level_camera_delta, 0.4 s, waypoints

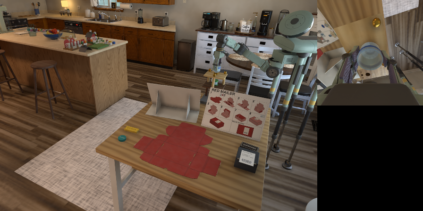R 518 599 1810, 0 100 0, 68 0 73, 56. Base. Camera 927, 1 48 88, 100 -2 0

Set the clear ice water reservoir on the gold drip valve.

R500503500500500500491 B500500500
